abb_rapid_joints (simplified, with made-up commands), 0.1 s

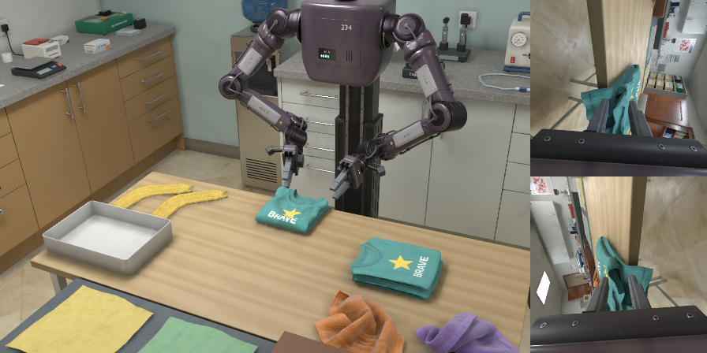R joints 19 42 -105 106 73 -23 -58, 373 -88 39, 91 23 -35, -34 -8 -94, 30. L joints 36 36 -127 103 84 -33 -51, 378 91 39, 91 -24 -34, 33 -8 94, 30. Torso joints 811. Base. Camera 1908 681 985, -77 -43 -47, -46 89 -5
T_ROB_R: MoveAbsJ [18.6,41.7,-105.1,105.6,72.8,-23.2,-57.9], v10, fine, tool0;
T_ROB_R: g_MoveTo 29.9;
T_ROB_L: MoveAbsJ [35.9,36.4,-127.3,103.1,83.9,-33.1,-51.2], v10, fine, tool0;
T_ROB_L: g_MoveTo 29.7;
Set_torso [811.0];
Set_base [0.0,0.0,0.0];

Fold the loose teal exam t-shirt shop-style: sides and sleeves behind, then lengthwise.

T_ROB_R: MoveAbsJ [16.7,41.1,-104.1,102.2,72.9,-17.3,-56.6], v150, fine, tool0;
T_ROB_L: MoveAbsJ [33.4,36.0,-126.3,99.3,84.3,-27.5,-49.9], v200, fine, tool0;
T_ROB_L: g_MoveTo 31.5;
Set_base [0.2,0.0,0.0];
